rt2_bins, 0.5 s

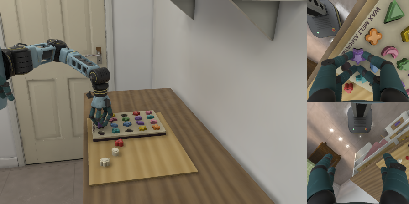R 283 -37 1220, 0 0 -100, 0 100 0, 112, tips 19 -66 131, 19 66 131, -19 66 131, -19 -66 131. L 282 460 958, 0 0 -100, 17 99 0, 18, tips 19 17 131, 19 -17 131, -19 -7 129, -19 5 129. Base. Camera 1051 -463 1513, -45 82 -36, 87 48 2

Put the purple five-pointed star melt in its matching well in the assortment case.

0 128 128 128 128 128 128 0 128 128 128 128 128 128 128 128 128 128 128 128 128 128 123 128 128 126 248 128 128 128 128 128 128 128 128 128 128 128 128 128 128 128
